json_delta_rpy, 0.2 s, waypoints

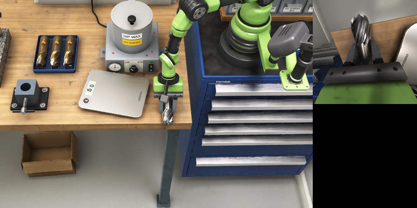R 283 215 21, -1 37 -93, 100 0 -1, 32. Camera 387 968 1161, -5 -55 -83, -100 3 4

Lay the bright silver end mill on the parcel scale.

{"arm": {"position": {"x": 16.9, "y": -6.1, "z": 26.8}, "rotation": {"roll": 0.0, "pitch": -0.1, "yaw": 0.8}, "grip": 0.00}}
